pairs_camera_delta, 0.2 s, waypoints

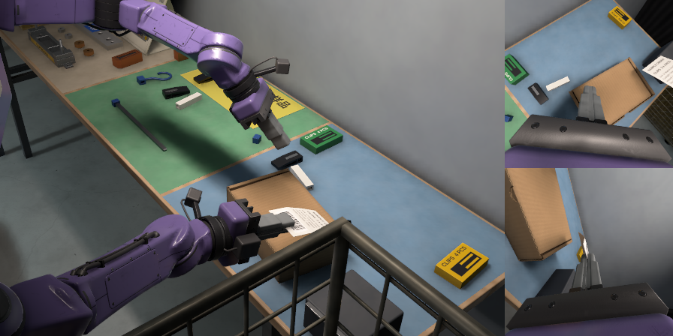R 52 92 987, 83 -11 55, 21 -85 -49, 0. L 57 -54 1170, 56 73 39, -23 59 -78, 0. Base. Camera 1632, 1 -80 -60

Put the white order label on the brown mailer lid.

R: position x=-14 y=-28 z=+60 rotation rx=+0.0 ry=+2.0 rz=+1.5 grip=+1 | L: position x=+0 y=+0 z=+0 | base forward=+0 left=+0 turn_left=+0.0
